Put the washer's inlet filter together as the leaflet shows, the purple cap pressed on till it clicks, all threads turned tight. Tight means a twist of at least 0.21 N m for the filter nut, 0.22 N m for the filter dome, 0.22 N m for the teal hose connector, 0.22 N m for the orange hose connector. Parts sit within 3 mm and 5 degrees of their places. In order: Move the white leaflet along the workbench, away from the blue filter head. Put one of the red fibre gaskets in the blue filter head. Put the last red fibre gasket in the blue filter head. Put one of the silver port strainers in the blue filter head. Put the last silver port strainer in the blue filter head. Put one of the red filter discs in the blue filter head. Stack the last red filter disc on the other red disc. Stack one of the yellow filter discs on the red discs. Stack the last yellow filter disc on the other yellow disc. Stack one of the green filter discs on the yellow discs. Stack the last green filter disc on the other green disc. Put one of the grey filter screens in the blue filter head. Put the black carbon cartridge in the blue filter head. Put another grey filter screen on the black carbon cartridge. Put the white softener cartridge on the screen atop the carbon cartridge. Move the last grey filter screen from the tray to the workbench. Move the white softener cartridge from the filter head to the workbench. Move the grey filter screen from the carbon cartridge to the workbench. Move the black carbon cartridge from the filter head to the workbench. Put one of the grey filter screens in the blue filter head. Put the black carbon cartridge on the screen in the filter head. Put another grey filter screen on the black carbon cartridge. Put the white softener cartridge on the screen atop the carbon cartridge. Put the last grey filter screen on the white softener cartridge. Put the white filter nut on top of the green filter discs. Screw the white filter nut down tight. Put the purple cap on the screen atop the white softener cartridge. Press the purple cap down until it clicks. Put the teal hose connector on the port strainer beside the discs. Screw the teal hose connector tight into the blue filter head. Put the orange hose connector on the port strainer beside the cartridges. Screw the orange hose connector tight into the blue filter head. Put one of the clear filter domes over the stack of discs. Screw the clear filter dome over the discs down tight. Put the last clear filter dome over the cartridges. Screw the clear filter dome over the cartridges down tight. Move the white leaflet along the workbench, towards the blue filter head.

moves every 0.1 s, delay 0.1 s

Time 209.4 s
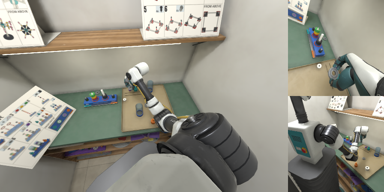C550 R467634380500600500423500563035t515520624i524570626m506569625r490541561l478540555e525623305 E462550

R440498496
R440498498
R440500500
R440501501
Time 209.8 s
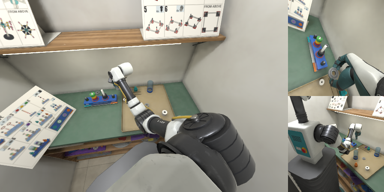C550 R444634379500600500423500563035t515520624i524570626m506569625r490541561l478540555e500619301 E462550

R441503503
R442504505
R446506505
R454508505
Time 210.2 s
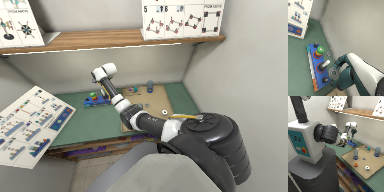C550 R418636380500600499422501563035t515520624i524570626m506569625r490541561l478540555e481604302 E462550

R468507504
R484503502
R496500500
hold
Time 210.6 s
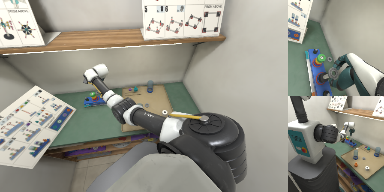C550 R410638382500600500422500563035t515520624i524570626m506569625r490541561l478540555e476597304 E462550

hold
hold
R500499499
hold
R501499499
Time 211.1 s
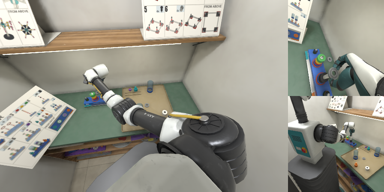C550 R410639382500600500423500563035t515520624i524570626m506569625r490541561l478540555e476598304 E462550

hold
hold
hold
R500500498
R500503498
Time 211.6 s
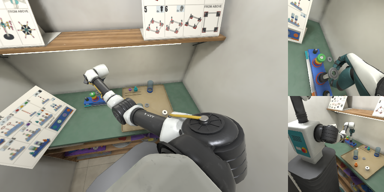C550 R410639382500600500423500563035t515520624i524570626m506569625r490541561l478540555e476598304 E462550

R501505498
R500506498
R500509499
R500513499
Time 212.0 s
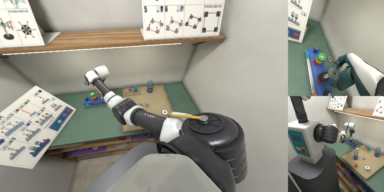C550 R410641381500600500423500563035t515520624i524570626m506569625r490541561l478540555e477598303 E462550

R500518499
R500521498
R500521498t499504499m500499499r500500499
R500518498
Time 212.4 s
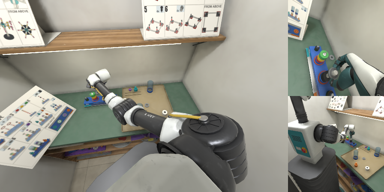C550 R410649381500600500423500563035t515520624i524570626m506569625r490541561l478540555e477599304 E462550

R500514499
R500510499
hold
R500501498
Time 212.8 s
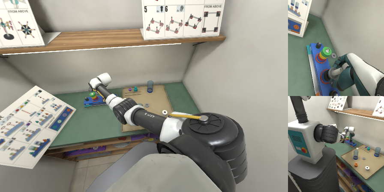C550 R410655382500600500423500563035t514520624i524570626m506570625r490541561l478540555e477598304 E462550

hold
hold
hold
hold
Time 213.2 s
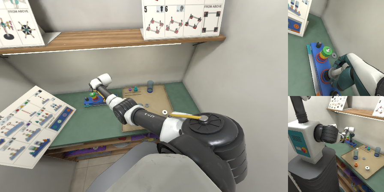C550 R410656382500600500423500563035t514520624i524570626m506570625r490541561l478540555e477598304 E462550

hold
R500497498
Rt501504500m500498500
hold
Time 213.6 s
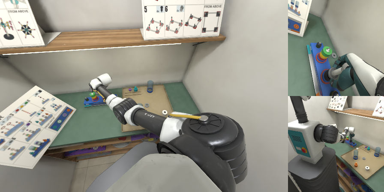C550 R410656381500600500423500563035t514520624i524570626m506570625r490541561l478540555e477599304 E462550

hold
hold
Rt501503500
Rt500501500i500499500m500499500
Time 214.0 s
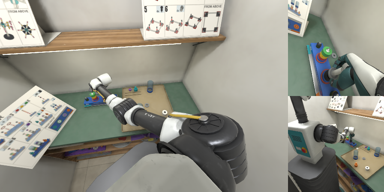C550 R410656381500600500423500563035t514520624i524570626m506570625r490541561l478540555e477599304 E462550

Rt500499500i500501500m500501500
Rt500497500i500504500m500504500
Rt500495500i500506500m500506500
Rt500494500i500508500m500508500r500500502l500500502
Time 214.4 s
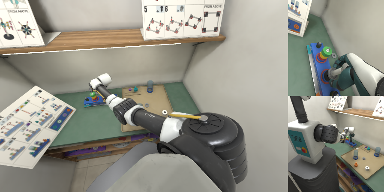C550 R410656381500600500423500563042t514517625i524574626m506573625r490541561l478540555e477599304 E462550

Rt500497500l501499503
Rr500500502
Rr500500502l501499502
Rt501500500r500500502
R500495499r500500502l500500501
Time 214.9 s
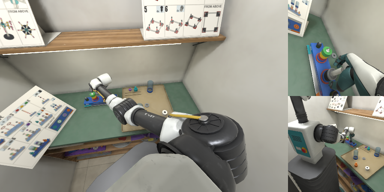C550 R410656381500600500423500563051t515514625i524579626m507579625r490541564l479539559e477599304 E462550

R500481498
R500466498r500499501
R502459497500504500500r500499501
R507463497500509500500
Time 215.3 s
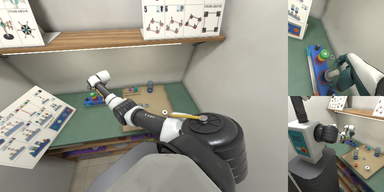C550 R410645381500600500424499564051t515514625i524579626m507579625r490540566l479539559e477600303 E462550

R517471494500515500500
R527480491500518499500
R538485488500520499500
R546488486500521500500
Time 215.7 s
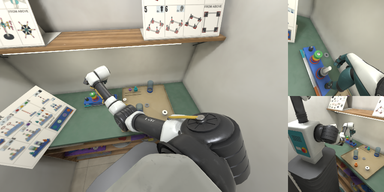C550 R418637379500600500437499578051t515514625i524579626m506579625r490540566l479539559e478604299 E462550

R553491485500521500500
R557493484499520499500
R559494484499520499500
R559496483499519499500
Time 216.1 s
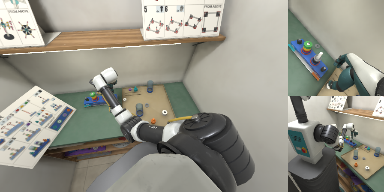C550 R438634374499600500461499592051t515514625i524580626m506579625r490540566l479539559e485616290 E462550

R558498483500518499500
R559499483500518499500
R559500484500517499500
R558501484499517499500
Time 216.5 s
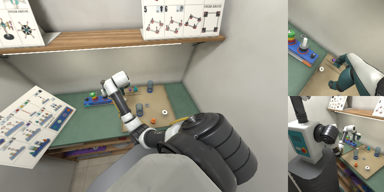C550 R461634368499600501485499599051t515514625i524579626m506579625r490540566l479539559e495625284 E462550

R558502484499517499500
R559504483500517499500
R559505483500517499500
R558507483500517499500
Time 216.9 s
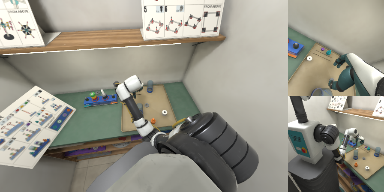C550 R484635363499600501508499600051t515514625i524579626m506579625r490540566l479539559e510631280 E462550

R557508484499518499500
R558510484499518499500
R556512485500518499500
R555515485500518500500
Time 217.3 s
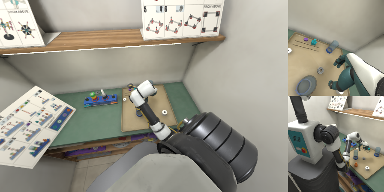C550 R510640356500600500535500594051t515514625i524580626m506579625r490540566l479539559e540634277 E462550

R553518485500519500500
R551522485499520499500
R545527486499521499500
R538532489500521500500
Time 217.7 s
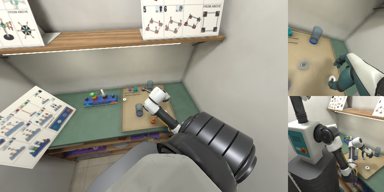C550 R530649351500600500559500581051t515514625i524580626m506579625r490540566l479539559e567626275 E462550

R527535492500519500500
R517534495500517500500
R507522498500511499500
R501509500
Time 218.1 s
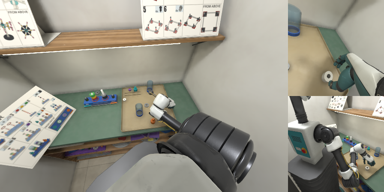C550 R539662349500600500575500566051t515514625i524579626m506579625r490540566l479539559e570625271 E462550

hold
R499499500
hold
hold
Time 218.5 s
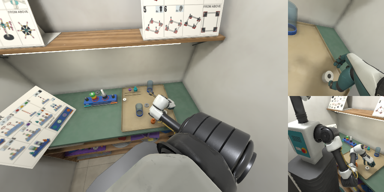C550 R539662349500600500576500565051t515514625i524580626m506579625r490540566l479539559e570626270 E462550

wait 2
R498499500
R497499501
R497499501
hold
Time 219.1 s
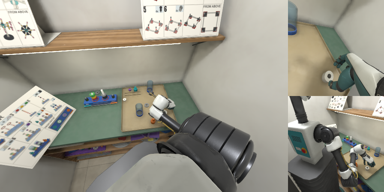C550 R538662349500600500576500565051t515514625i524580626m506579625r490540566l479539559e569626270 E462550

hold
R498510498
R498520497
R499525496
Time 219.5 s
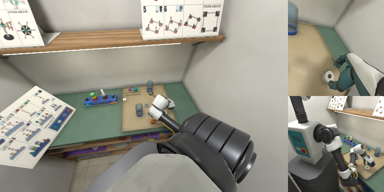C550 R538663349500600500576500566051t515514625i524580626m506579625r490540566l479539559e569626270 E462550

R499521498
R499517499
R499513500
R499507500
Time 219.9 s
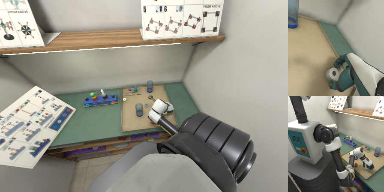C550 R538672348501600500576500565051t515514625i524579626m506579625r490540566l479539559e565629266 E462550

R499502500
R498500500
hold
hold
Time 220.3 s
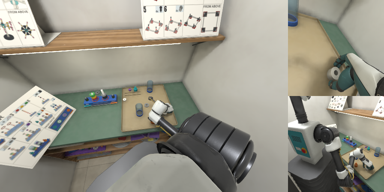C550 R538675348500600500576500565051t515514625i524579626m506579625r490540566l479539559e564629265 E462550

hold
Rt500505500i500495500m500495500
hold
Rt500505500i500494500m500495500
Rt500505500i500494500m500495500
